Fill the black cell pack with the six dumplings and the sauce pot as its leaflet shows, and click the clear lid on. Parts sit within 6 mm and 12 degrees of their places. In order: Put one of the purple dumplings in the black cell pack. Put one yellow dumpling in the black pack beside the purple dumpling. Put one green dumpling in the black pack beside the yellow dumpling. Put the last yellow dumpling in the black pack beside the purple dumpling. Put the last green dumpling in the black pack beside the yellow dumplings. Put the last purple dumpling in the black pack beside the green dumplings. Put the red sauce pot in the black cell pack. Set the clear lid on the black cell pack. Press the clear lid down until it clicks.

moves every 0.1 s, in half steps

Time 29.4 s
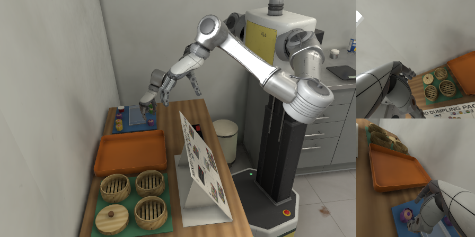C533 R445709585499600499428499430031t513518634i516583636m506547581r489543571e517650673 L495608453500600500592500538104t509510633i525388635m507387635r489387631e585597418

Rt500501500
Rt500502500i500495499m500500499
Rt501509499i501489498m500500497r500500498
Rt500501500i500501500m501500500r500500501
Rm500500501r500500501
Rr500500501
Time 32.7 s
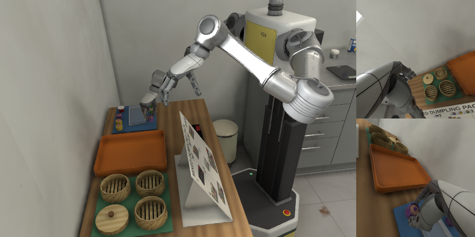C533 R447707583498600498428498430018t515527634i517575635m507547572r489544564e518651673 L495608453500600500592500538104t509510633i525388635m507387635r489387631e585597418

R558434452500496500500t500511498m500500497r500501497
R576456436502496499500t500511498m500500497r500501497
R587478424501496497500t500511498m500501497
R590488421499494498500t500511498r500501499e499536456
R589496423500494500500t500510497m500501499r500502499
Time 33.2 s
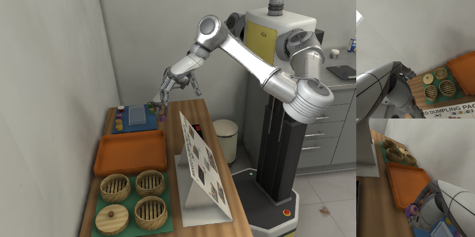C533 R467699565499600499431498427018t515527634i517575635m507548568r489546561e518656667 L495608453500600500592500538104t509510633i525388635m507387635r489387631e585597418

R589498423500494500500t500510497r500501499
R591498423499494498500t500510498
R591498425500494500500t500510498
R589502425500494500500t500511498
R587508426t500511498
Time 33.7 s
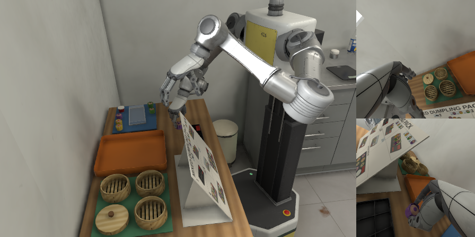C533 R490700545499600499435498424019t515527634i517575635m507548568r489547560e521668652 L495608453500600500592500538104t509510633i525388635m507387635r489387631e585597418

R582520429500496500500t500511498e518538431
R575530438500494500500t500511498
R550536459t500511498
R526536481499498498500t500511498
R510524497t500511497
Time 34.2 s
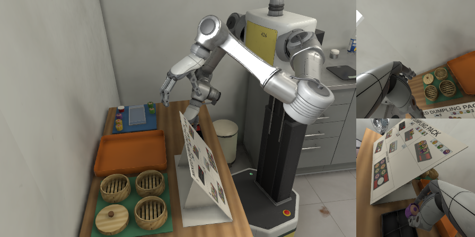C533 R504708533499600499437499422019t515527634i517575635m507548568r489547560e527677639 L495608452500600500592500538104t509510633i525388635m507387635r489387631e585598418

R503510503t500511497
Rt500511497
Rt500510498
Rt500510498
Rt500510498
Rt500511498
Rt500511498
Rt500511498
Rt499510498
Rt499510498
Rt499511497
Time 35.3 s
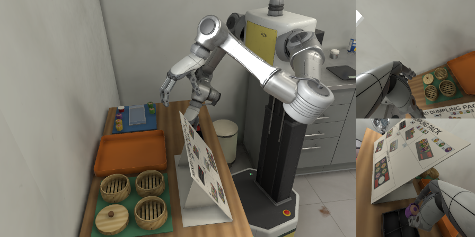C533 R504709533499600499437499422019t515527634i517575636m507548568r489547560e528677639 L495608453500600500592500538104t509510633i525388635m507387635r489387631e585598418

Rt499511497
Rt499511498
Rt499510498i501489497
Rt499510498
Rt499511498
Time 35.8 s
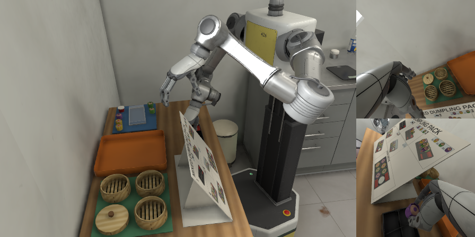C533 R504709533499600499437499422019t515526634i516574635m507548568r489547560e528677639 L495608453500600500592500538104t509510633i525388635m507387635r489387631e585598418

Rt499511498
R501508504t500511498
R500526506t500511497
R500536506t499512497
R501534504t499511497
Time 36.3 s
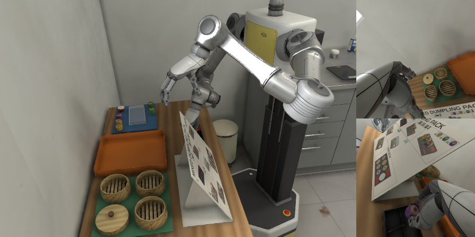C533 R503713533499600499437499422019t515526634i516574635m507548568r489547560e529678640 L495608453500600500592500538104t509510633i525388635m507387635r489387631e585598418

R503528501499502503500t499511498
R501524502t499511498
R501516502500500500500t499511498
Rt499512497
Rt499512497
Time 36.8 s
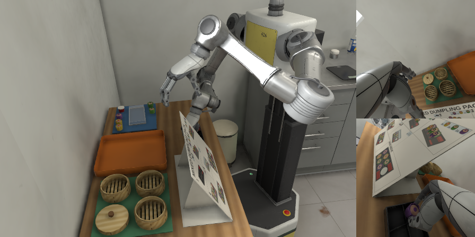C533 R503719533499600499437499423019t515526634i516574635m507548568r489547560e532679641 L495608453500600500592500538104t509510633i525388635m507387635r489387631e585598418

Rt499511497
Rt499511498
Rt500506499i501495499
Rt500501500i500500501
Rt500499500i500501500
hold
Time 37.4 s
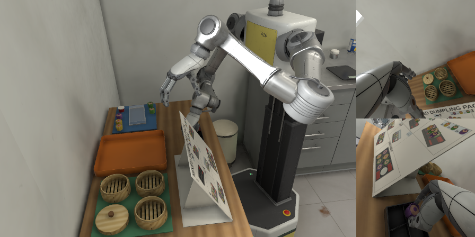C533 R503719533499600499437499423021t514525634i516576636m507548568r489547560e532679641 L495608453500600500592500538104t509510633i525388635m507387635r489387631e585598418

Rt500499500i500500499
Rt500499500i500501500
R503486501
R503466503
R494444506m500499502r500499502e472484498
